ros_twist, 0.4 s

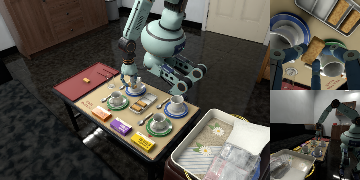R 42 -528 539, 0 -1 -100, 1 -100 1, 30, tips 0 -25 147, 18 13 146, -18 13 146. Base. Camera 741 -1175 1240, -57 55 -62, 74 67 -8

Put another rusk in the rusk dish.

twist: {linear: {x: 0.193, y: 0.042, z: -0.122}, angular: {x: 0.00, y: 0.00, z: 0.00}}
gripper: {position: 0.015}
thumb: {thumb_x: 0.000, thumb_y: 0.000, thumb_z: 0.000}
index: {index_x: 0.000, index_y: 0.000, index_z: 0.000}
middle: {middle_x: 0.000, middle_y: 0.000, middle_z: 0.000}
cmd_vel: {linear: {x: 0.000, y: 0.000}, angular: {z: 0.000}}
